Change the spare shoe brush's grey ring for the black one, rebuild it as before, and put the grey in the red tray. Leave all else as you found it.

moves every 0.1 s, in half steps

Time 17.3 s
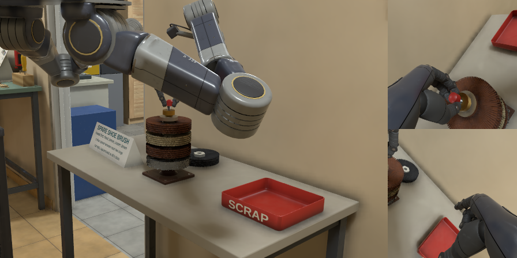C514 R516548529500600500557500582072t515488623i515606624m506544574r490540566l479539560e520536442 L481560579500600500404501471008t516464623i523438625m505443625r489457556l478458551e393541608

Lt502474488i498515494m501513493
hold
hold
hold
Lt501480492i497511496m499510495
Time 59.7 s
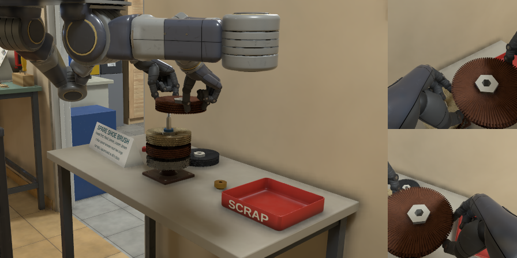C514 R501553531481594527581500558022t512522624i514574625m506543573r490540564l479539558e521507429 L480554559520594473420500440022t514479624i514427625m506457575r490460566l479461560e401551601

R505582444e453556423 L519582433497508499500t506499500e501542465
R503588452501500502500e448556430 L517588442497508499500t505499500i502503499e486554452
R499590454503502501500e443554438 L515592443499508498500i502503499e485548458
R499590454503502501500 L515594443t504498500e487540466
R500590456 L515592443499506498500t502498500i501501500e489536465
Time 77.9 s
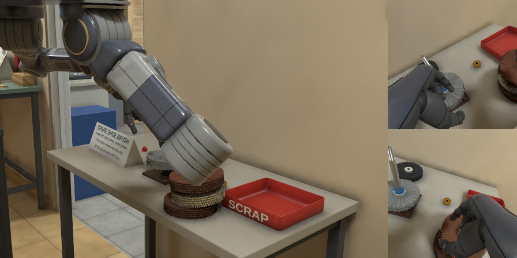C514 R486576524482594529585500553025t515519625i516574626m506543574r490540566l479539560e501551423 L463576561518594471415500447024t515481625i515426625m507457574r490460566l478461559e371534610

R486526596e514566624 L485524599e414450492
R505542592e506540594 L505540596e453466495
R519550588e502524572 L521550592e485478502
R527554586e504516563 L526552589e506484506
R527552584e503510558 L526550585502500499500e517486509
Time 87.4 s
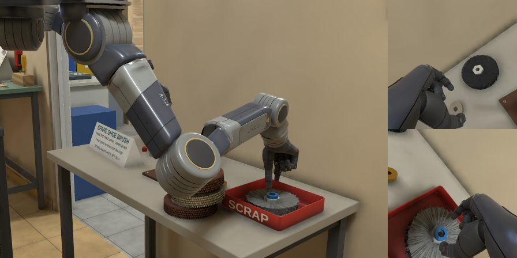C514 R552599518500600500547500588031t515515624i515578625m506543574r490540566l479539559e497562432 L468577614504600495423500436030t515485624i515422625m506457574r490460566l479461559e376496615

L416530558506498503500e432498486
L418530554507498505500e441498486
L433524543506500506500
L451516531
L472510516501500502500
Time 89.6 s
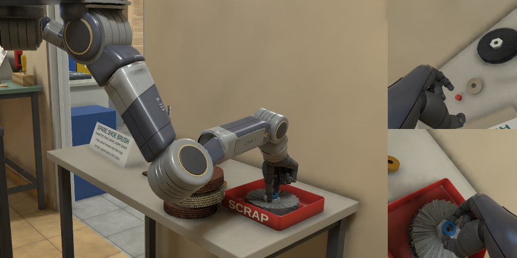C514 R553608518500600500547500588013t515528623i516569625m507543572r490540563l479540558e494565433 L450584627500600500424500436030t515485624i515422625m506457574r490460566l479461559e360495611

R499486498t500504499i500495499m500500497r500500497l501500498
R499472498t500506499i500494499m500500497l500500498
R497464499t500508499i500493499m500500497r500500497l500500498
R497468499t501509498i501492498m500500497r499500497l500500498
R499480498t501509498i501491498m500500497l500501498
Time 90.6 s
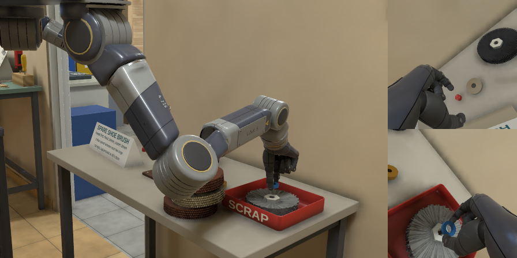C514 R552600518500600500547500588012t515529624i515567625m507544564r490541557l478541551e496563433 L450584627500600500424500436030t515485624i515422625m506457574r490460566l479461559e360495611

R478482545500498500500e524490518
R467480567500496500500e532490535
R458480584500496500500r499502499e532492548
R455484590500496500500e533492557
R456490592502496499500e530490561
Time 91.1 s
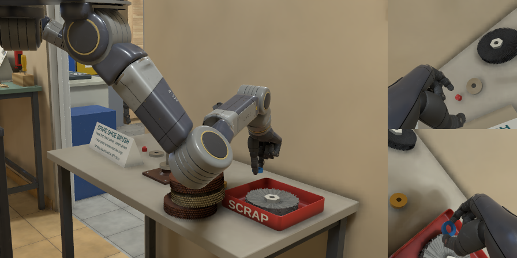C514 R543596537500600500544500590012t515529624i515567625m507545563r490543556l478542551e504560443 L450584627500600500424500436030t515485624i515422625m506457574r490460566l479461559e360495611

R455496590502496499500
R455498590500496500500
R455500590500494500500
R455500590
R455498590502496499500e515480579
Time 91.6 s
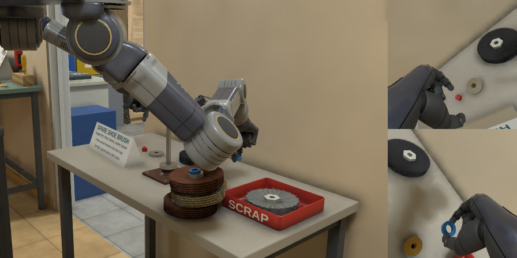C514 R531596563500600499540501591012t515529624i515567625m507545563r489543556l478542551e510557462 L450584627500600500424500436030t515485624i515422625m506457574r490460566l479461559e360495611

R456496592502494499500e512476581
R455498590502494499500e505476585
R455500590502496499500t500509497e496476585
R457498589502496499500e488474588
R457498589502496499500e482470589
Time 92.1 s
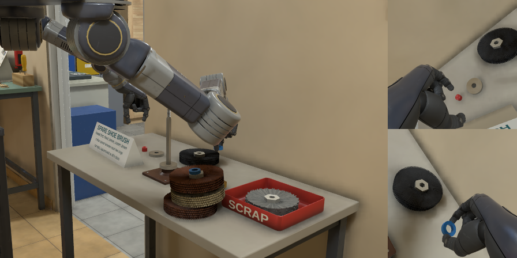C514 R519596589500600499536500593012t515529624i515567625m507545563r489543556l478542551e510550485 L450584627500600500424500436030t515485624i515422625m506457574r490460566l479461559e360495610

R455500590502496499500
R457502589500496500500
R458510587500496500500
R462518578502496499500
R472522555502496499500
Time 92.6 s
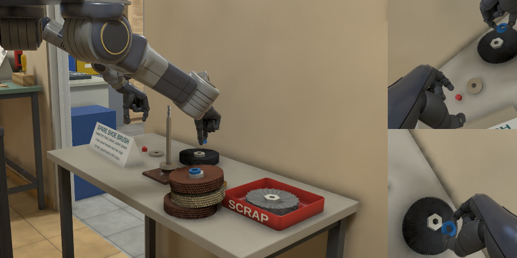C514 R507598613500600499532501595012t515529624i515567625m507545563r489543556l478542551e499542510 L450584627500600500424500436030t515485624i515422625m506457574r490460566l479461559e360495610

R485522530
R496514509
hold
R501498497
hold
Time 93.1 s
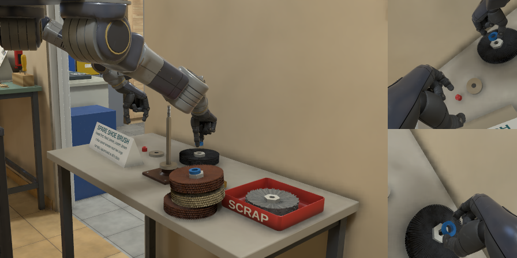C514 R506601618500600499531501595012t515529624i515567625m507545563r489543556l478542551e494541515 L450584627500600500424500436030t515485624i515422625m506457574r490460566l479461559e360495611

hold
hold
hold
hold
R500496496
R500496496
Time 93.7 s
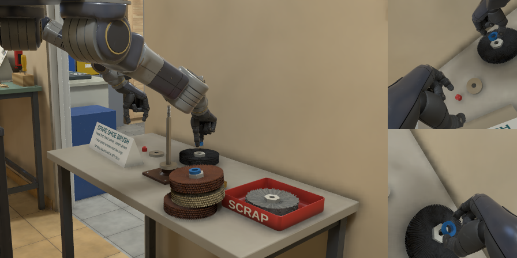C514 R506601618500600499531500595012t515529624i515567625m507545563r489543556l478542551e494541515 L450584627500600500424500436030t515485624i515422625m506457574r490460566l479461559e360495610

hold
hold
R500508496
R500520493
R500526493
R501524495
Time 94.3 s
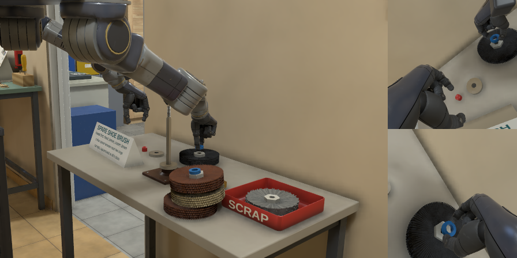C514 R506604617500600499531500595012t515529624i515567625m507545563r489543556l478542551e493542515 L450584627500600500424500436030t515485624i515422625m506457574r490460566l479461559e360495610

R498520497
R498518497
hold
Rt499510498
hold
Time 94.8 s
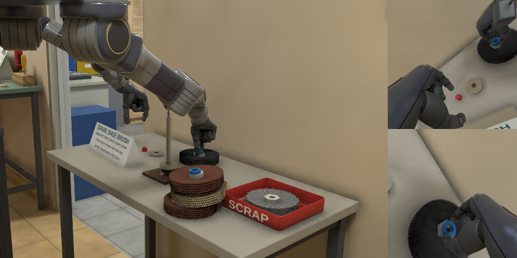C514 R506608618500600500531500595012t515529624i515567625m507545563r489543556l478542551e491542516 L450584627500600500424500436030t515485624i515422625m506457574r490460566l479461559e360495611

R500502496500500500500
Rt500508498i501493498 Lt500496500i500504500
Rt501503499i501498499 Lt500495500i500505500
Rt501499500i500501500 L503498498t500495500i500505500
Rt501498500i500502501 L525510504496502498500t500499500i500502500
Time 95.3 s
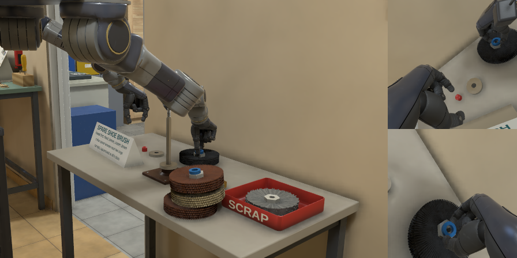C514 R506609618501600500531500595013t514528624i515567624m507545563r489543556l478542551e491543515 L450584627500600500424500436025t515482624i515425625m506457574r490460566l479461559e360495611

R500498496t500497500i500504501 L550524510492504493500t500499500i500501500r500500499
R501480495t500496500i500505500 L573534515487506489500i500502500r499500500e560530521
R505460493501504502500t500491500i500511500m500499505r500498504l501498504 L589540518485508486500r500500499e576534521
R509458483504514507500t501492500i500507500m500498507r500499503l500499503 L594542520485510486500t500499500i500501500m500499501r500500501
R515470473504524511500m500498508r500498507l501498506e531502473 L594542520483510487500t500499500i500501500m500499500r501500500
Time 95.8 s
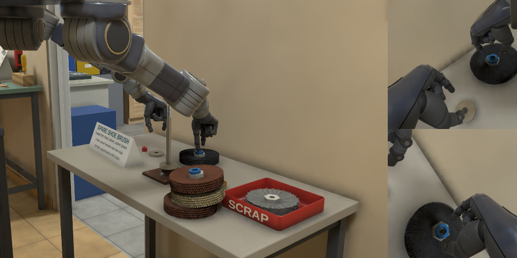C514 R507602616498600501536499593027t514519624i515577625m507544567r490542559l478540554e495543512 L471594631509599487419499441023t515480624i515427625m506457574r490460565l479461559e377504616

R518484467505530513500m500500506r500499504l500500503 L595540521483510487500t500501500m500499501r500500501
R519488466508532514500r500500504l500500503 L591540522483508487500t500499500
R519494466508532514500m500501502r500500502l500500502 L572536516487506489500
R519498466508530514500r500500502 L553526511491506492500
R518502464510530513500 L528512505
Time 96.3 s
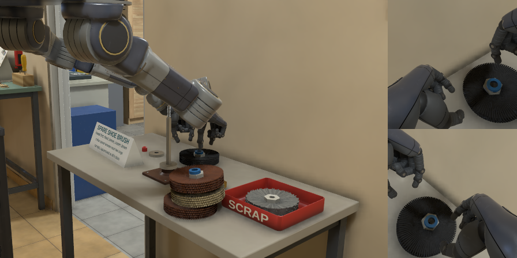C514 R512600608487599510561500579029t515517624i515577625m507544574r490541564l478539558e502548502 L493604636517594472415500447022t515479624i515427625m506456574r490460566l479461559e392529613

R518506464511532512500r500500501l501500501 L508504498499500498500
R517510465511532512500r500499501
R515514466511532512500e500526468
R514514469510528510500r500499501
R515512473508522507500
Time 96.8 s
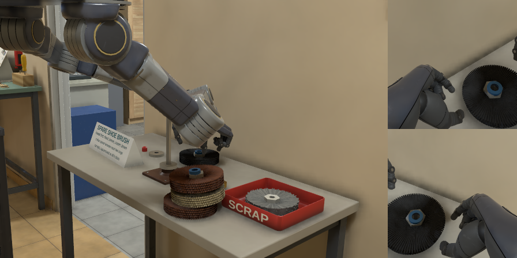C514 R516603601482595524580500559029t515517624i515577625m507544574r490540565l479539559e502556492 L494604636518594471415500447022t515479624i515427625m506456574r490460566l479461559e393530612

R509506483505514501500
hold
R499500498500500500500
hold
hold
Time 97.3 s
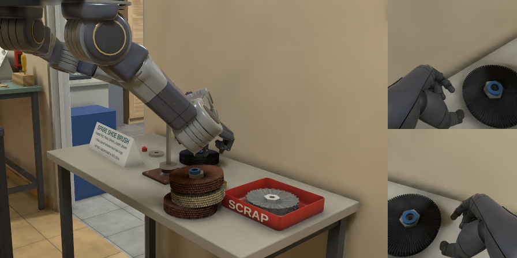C514 R518604599482594529585500553029t515517624i515577625m507544574r490540566l479539559e501558490 L494604637518594471415500447022t515479624i515427625m506456574r490460566l479461559e393530612

hold
Le501516495
Le497534488
Le497544483
Le499544482
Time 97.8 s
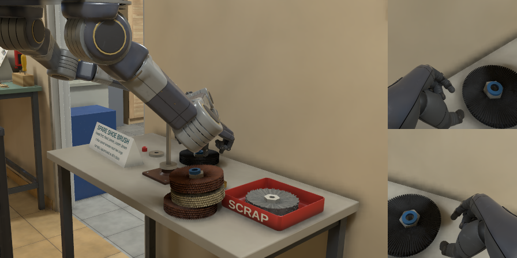C514 R518604599482594529585500553029t515517624i515577625m507544574r490540566l479539559e501557490 L494604637518594471415500447022t515479624i515427625m506456574r490460566l479461559e392536610

Le501542481
Le504542479
Le508542477
Le511540475
Le513538474
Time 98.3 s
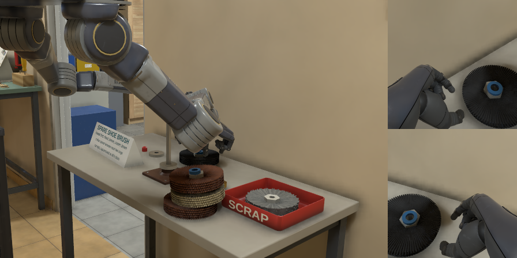C514 R518604599482594529585500553029t515517624i515577625m507544574r490540566l479539559e501558490 L494604636518594471415500447022t515479624i515427625m506456574r490460566l479461559e392547604

Le515536473
Le519534473
Le521530472
R499510498t500504500i500496500 L498510497e518524476
R497534502 L500532496e516518484
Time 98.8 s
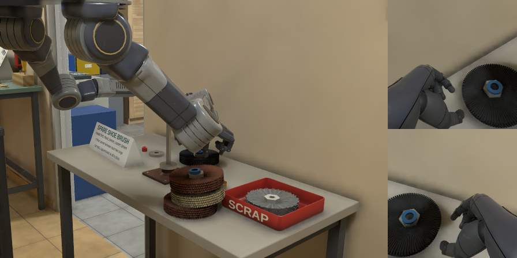C514 R518605599482594529585500553028t515517624i515576625m507544574r490540566l479539559e501558490 L494605636518594471415500447022t515479624i515427625m506456574r490460566l479461559e396557597

R491546508t500501500i500499500 L502544492e514512488
R487540514t500501500i500499500r500500499 L508540486
R487526517t500501500i500498500r500501500 L510526481
R487510517t500501500i500499500 L510510478
R489486513i500499500m500500499r500500499 L509488479
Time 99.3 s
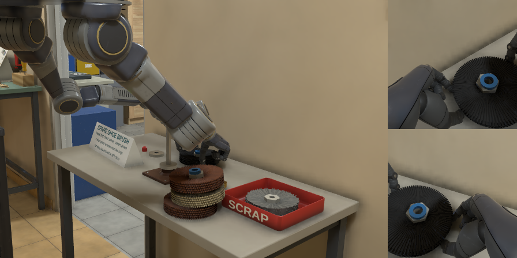C514 R515614603482594528585500552024t513520624i515573625m507544574r490541566l479539559e498558495 L496614633518594471415500447022t515479624i514426625m506456574r490460566l479461559e398559594

R491464505l500500499 L504466484
R486438496 L498440480
R482416485e522490485 L492418470
R477400476e525486483 L487404461i502503500
R472394472e523486487 L484396456
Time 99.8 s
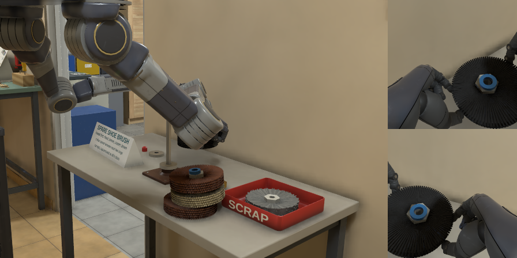C514 R512595599483594529586500552025t512519624i514573625m507544573r490540565l478539558e502556492 L494595629518594472416501446023t514479624i514426626m506456574r490460566l479461559e393559596

R472392472e521484492 L482394457i502504499
R474392471e521478497 L484394456e485476522
R474392471e522474501 L484394456e491470524
R473394469e521470509 L484394456t501499500i502503500e498470524
R471394470e521466513 L481394455i502502500m500500499r500500499e501466525
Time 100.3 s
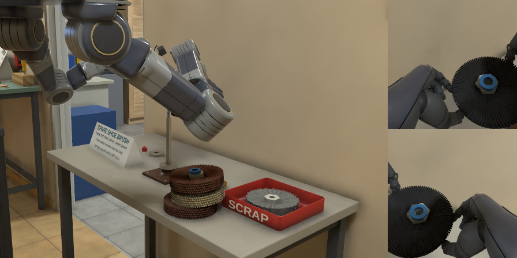C514 R507567590483594529586499552025t512519624i514573625m507544573r490540565l478539558e507551490 L488567620518594472416501446023t514479624i514426625m506456574r490460566l479461559e388553601

R473394469e521460516 L483396454i501502500l500500499e504462528
R470404464 L481406451i501502500m500500498e504464523
R464426458 L476426442r500500499
R458454448 L468454433
R450484434 L461484421
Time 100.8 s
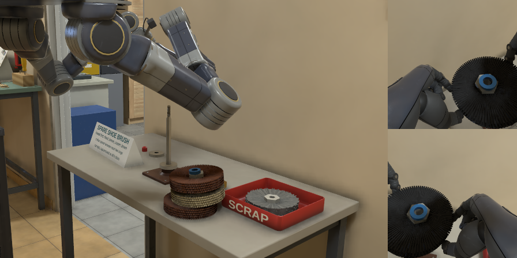C514 R499548578483594529586499552025t512519624i514574625m507544573r490540565l478539558e511544491 L481548608518594472416501446023t514478624i514425625m506456572r490460565l479461558e387547605

R448506430 L458508416
R452518433e494530466 L459520417e473534477
R460524447 L467522431e475530477
R471524466 L479522452e484524479
R481516483 L491518468e492516486
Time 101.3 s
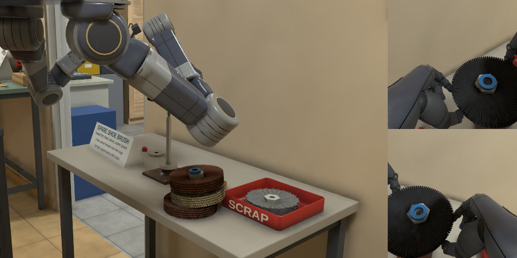C514 R490553564483594529586500552025t512519624i514574625m507544573r490540565l478539558e510552483 L472553593518594472416501446023t514478624i514425625m506456572r490460565l479461558e380555599

R488508495
hold
hold
hold
R494504501501494502500 L497508483497500499500
R493512500501492502500 L494514482497498499500
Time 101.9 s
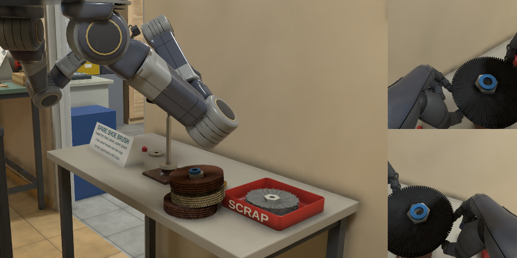C514 R490554563482594528585500553025t512519624i514574625m507544573r490540565l478539558e509553481 L471555593519594472416500445023t514478624i514425625m506456572r490460565l479461558e379556598

R493520500 L497520483
R492524502502496499500 L501524486500502500500
R495528503 L502530487
R494534501 L502532487
R492534502 L503534489
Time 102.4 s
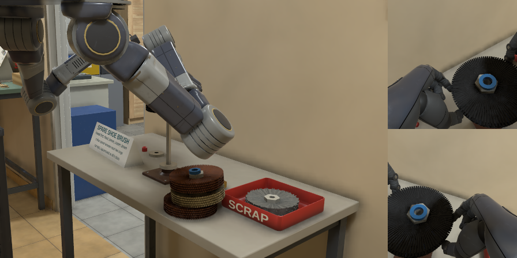C514 R490562563482594528584500554025t512519624i514574625m507544573r490540565l478539558e507558477 L471562592519594472417500444023t514478624i514425625m506456572r490460565l479461558e377561593

R492534502 L502536487
R494534501 L502536487
R494536501e490516478 L502538487e489518476
R494548501e485520474 L502548487e485522470
R492562502e475528468 L502562487e484530456
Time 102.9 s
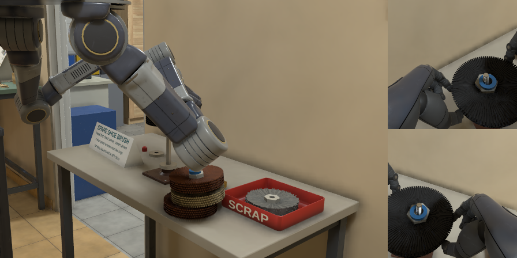C514 R490572563482594528584500554025t512519624i514574625m507544573r490540565l478539558e503563471 L471572592519594472417500444023t514478624i514425625m506456572r490460565l479461558e373567585

R492574502e467532463 L502574487e485534446
R491580501e465532463 L502580487e487532441
R493582500e463530464 L502582487e489530441
R494580501e463526468 L502582487e490526443
R492570502e470520476 L502572487e495520452
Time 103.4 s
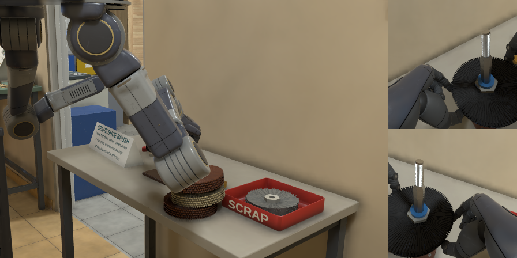C514 R490594563482594528584500554025t512519624i514574625m507544573r490540565l478539558e493571461 L471594592519594472417500444023t514478624i514424625m506456572r490460565l479461558e370575570

R491558501 L502558487e497514463
R492542502 L502542487e499508475
R492526502 L502528487e501506486
R492512502 L503514489e501502495
hold
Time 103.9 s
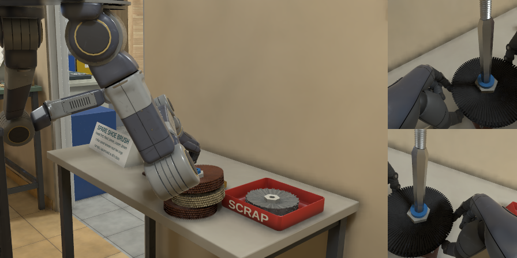C514 R490604563482594528584500554025t512519624i514574625m507544573r490540565l478539558e489574458 L470604592519594472417500444023t514478624i514424625m506456572r490460565l479461558e369578564

hold
hold
R499498491i501499500 L498500497
R504496484t502499500i501501500 L492496507t501502500i502501500m500500501
R508482482t502498500i501502500m499500501r500500501l501500501 L488480511t500504500i501500500m500500502r500500501l500500501
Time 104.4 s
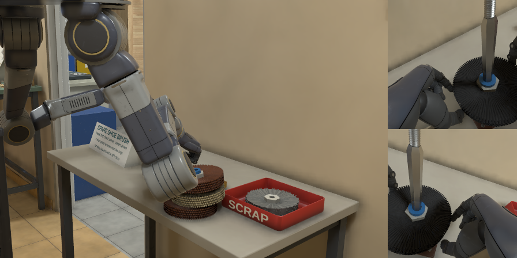C514 R491604562482594529584500555024t514520624i515574625m507544573r490540565l478539558e488574456 L470604593519594471417500445022t515478624i515425625m506456572r490460565l479461558e369577564

R507466480i500503500 L486464508t500504500
R499454466500498500500t500498500r500500501 L485456486i500499500r500500501
R490450450m500500501e500498468 L483452459i500499500e493504488
R481450430e495496452 L477450432500498500500e493510465
R476452414500498500500e493490435 L472452415e495514447
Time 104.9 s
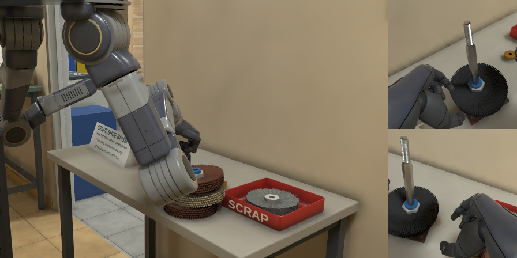C514 R489591549481594529583499556029t515517624i515577625m506544574r490540566l479539559e488573448 L465591584519594472417500444027t515482624i515424625m506456574r490460566l478461559e367578562

R476454406e498480425 L470452409500498500500e491510452
R479456404498498501500e509468419 L474452407500498500500e477496492
R491460404498498501500 L486460404e483492519
R507468404498496501500 L501470402498498501500
R528482405 L525482403
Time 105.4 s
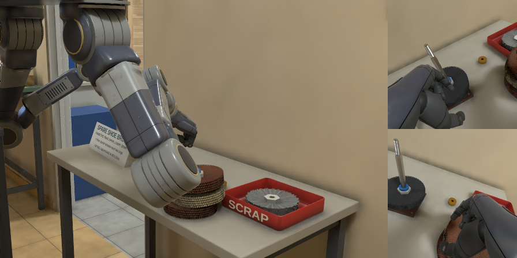C514 R487580523481594528582499558029t515517624i515577625m506544574r490540566l479539559e489562423 L462581558520594472419500442027t515482624i515424625m506456574r490460566l478461559e365578558

R548494408498498501500e475392372 L545494410500498500500
R565508421500496500500e489364389 L563506422
R577516433e508346417 L572516433500498500500
R583520440500498500500e508364447 L577522442
R582520446e504392470 L577520446500498500500
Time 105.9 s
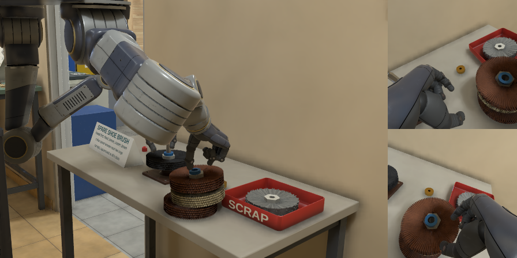C514 R507584503480594527580500559029t515517624i515577625m506544574r490540566l479539559e487527396 L481584539520594472419500441027t515482624i515424625m506456574r490460566l478461559e385582532

R567516457e503424485 L564516459
R549512469e509444495 L545512470
R523506484e505474501 L523506487
Re500494500 L505502497
R497498502
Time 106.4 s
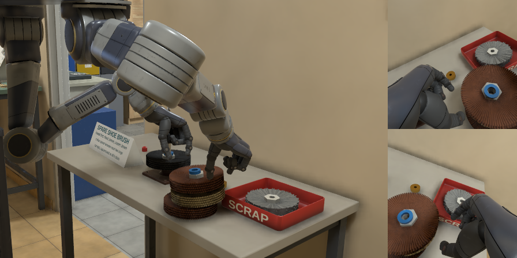C514 R517586497480594528580500559029t515517624i515577625m506544574r490540566l479539559e488514395 L490586533520594473420500440027t515482624i515424625m506456574r490460566l478461559e392579520

hold
hold
hold
R497500502
R495500503 L498500504
hold
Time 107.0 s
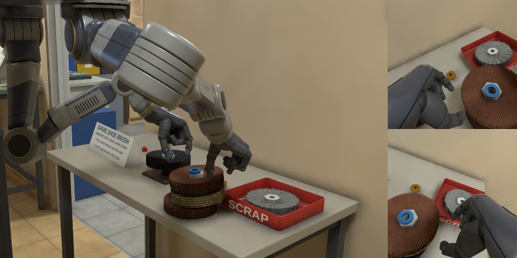C514 R517587498480594528580500559029t515517624i515577625m506544574r490540566l479539559e488515395 L490587533520594473420500440027t515482624i515424625m506456574r490460566l478461559e392580521

hold
hold
R490518503501498490500t500501500 L495528499501500490500t500499500i500501500
R486538508501498481500t500502500i500499500m500500499 L495554499502500480500m500500499
R482538517501500486500t500503500i500497500m501500500e466584506 L497550495500500484500t500497500i500503500m500501500
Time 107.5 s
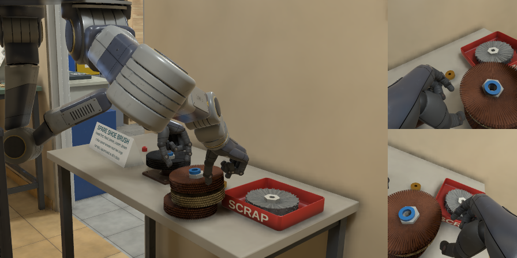C514 R516590498484595528580496560028t515517624i515577625m506544574r490540566l479539559e483525394 L490591533525593474420504440027t515482624i515424625m506456574r490460566l478461559e384582532

R482532522t500501500i500499500m500500499e494550513 L506534490t500499500i500501500
R486522520t500501500i500499500r500500499e508528514 L511520482t500499500i500501500m500500499r500500499l501500499
R488506516m500500501r500500501e515510510 L513502479t500499500i500501500m500499500r499500500l501500500
R490486510499500505500i500499500m500499500r500500499e535476508 L506480487501500506500r500500499
R489470509500500512500m500500499l500500499e546450508 L501462495500500512500m500500499
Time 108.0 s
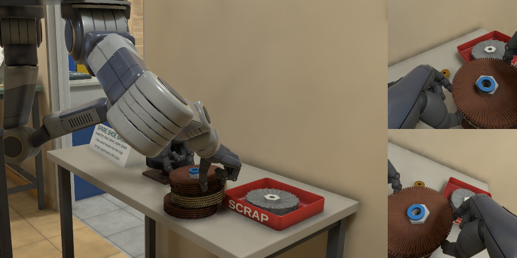C514 R513595502487595527580494560026t513519624i514576625m506543574r490540566l479539559e486530397 L492596530527593474420506440024t512481624i514425625m506456574r490460565l479461559e385582531

R480468514501500513500 L489458502498500513500l500500499
R467474519500498512500 L476466507498502508500
R450482529 L457480518498502504500e486508531
R431488537502498503500 L442490527e461514580
R419492544 L428492532500502500500
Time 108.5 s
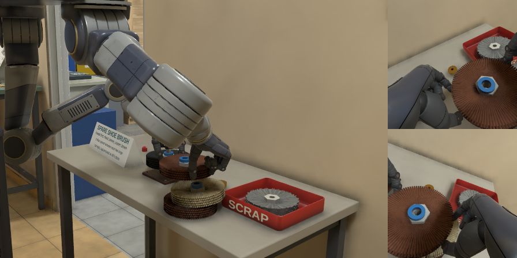C514 R504590507480594527581500559026t513519624i514576625m506544573r490540565l479539558e490531400 L484590535521594473420500440024t512481624i514426625m506456572r490460565l479461558e384582532

R414492547 L423492535e436494657
R416492546 L426494536e434474654
R423494542 L432498530e435462623
R437496531e515548547 L445498518
R453496522e529522539 L459496510
